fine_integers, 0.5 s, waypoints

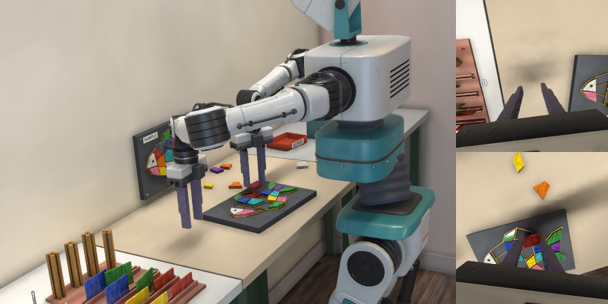R 394 -23 64, 0 0 -100, -51 -86 0, 43. L 401 315 74, 0 0 -100, 3 -100 0, 49. Base. Camera -524 1591 751, 50 -81 -30, -86 -51 -8
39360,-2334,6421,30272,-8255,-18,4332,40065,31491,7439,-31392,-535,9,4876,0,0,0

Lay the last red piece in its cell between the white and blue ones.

39069,7939,6252,31372,-2786,41,3740,40053,31485,7436,-31405,-535,10,4876,1,-3,-2
